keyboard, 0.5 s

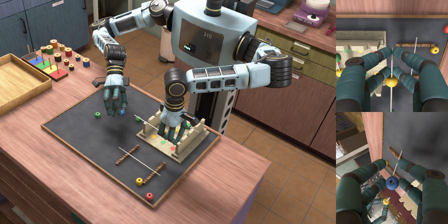R -122 826 898, 10 61 -78, 30 73 61, 16, tips 19 -16 131, 19 16 131, -19 18 131, -19 -17 131. L 79 806 768, 4 100 -3, -61 0 -79, 0, tips 19 8 131, 19 -7 130, -19 -8 130, -19 8 131. Base. Camera 949, 5 67 74, 100 -8 0

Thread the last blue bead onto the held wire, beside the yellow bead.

R> d11 s5 k1 e2 l4 middle 0 -2 -1 ring 0 1 -1 L> index 0 -1 1
